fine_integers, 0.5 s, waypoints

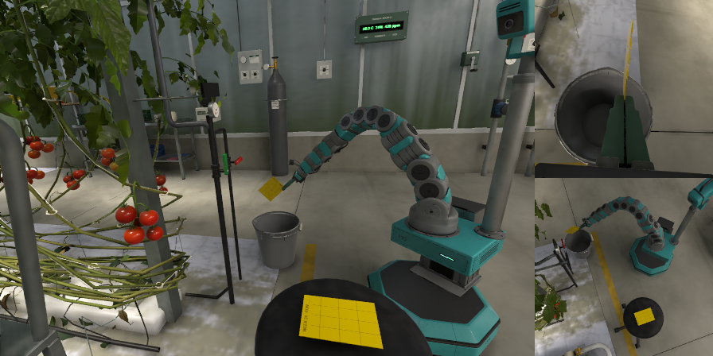R 239 -714 475, 41 -59 -70, -75 -66 11, 0. Camera 1045 448 1010, -49 -81 -32, -85 53 -6
23898,-71381,47507,23621,-10038,9226,12

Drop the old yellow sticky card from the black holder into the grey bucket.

22184,-69746,35663,26295,-9347,8663,20
